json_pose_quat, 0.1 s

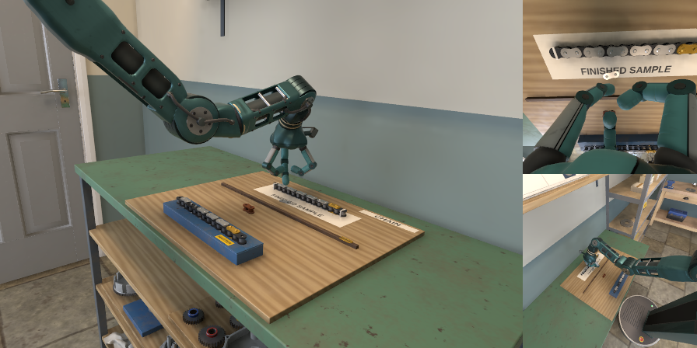R 618 9 75, 0 0 -100, -51 -86 0, 10, tips 0 0 152, 18 10 112, -17 10 113. Base. Camera -4 -648 368, 60 74 -30, 78 -62 3
{"arm": {"position": [0.618, 0.009, 0.075], "rotation": [0.002, -0.965, 0.262, 0.000], "gripper": 0.010, "thumb": [0.000, 0.000, 0.152], "index": [0.018, 0.010, 0.112], "middle": [-0.017, 0.010, 0.113]}, "base": [0.000, 0.000, 0.000]}

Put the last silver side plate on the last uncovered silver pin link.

{"arm": {"position": [0.618, 0.009, 0.064], "rotation": [0.002, -0.965, 0.263, 0.000], "gripper": 0.011, "middle": [-0.018, 0.010, 0.113]}}
